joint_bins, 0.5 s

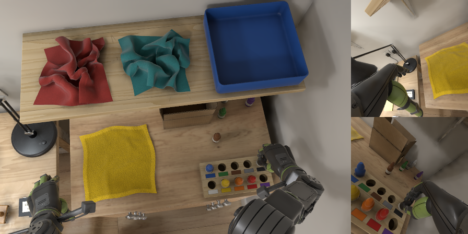R joints 141 42 115 93 -89 -49 -123, 291 -669 75, 6 -1 -100, 95 -30 6, 9, tips 15 35 125, 24 58 125, 6 60 125, -10 43 56, -22 42 51. L joints 99 3 -88 92 -118 91 -92, 483 -94 178, 0 0 -100, -100 0 0, 96, tips 15 12 123, 21 -106 124, 4 -106 125, -13 -107 122, -28 -104 102. Torso joints 403. Base. Camera 283 -323 1044, 27 -17 -95, -50 -86 1

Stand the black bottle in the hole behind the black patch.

126 131 131 127 130 129 125 0 128 128 128 128 128 128 128 128 128 128 128 128 128 128 128 128 128 128 128 128 128 128 255 128 128 128 128 128 128 128 128 128 128 128 128 128 128 128 128 128 128 128
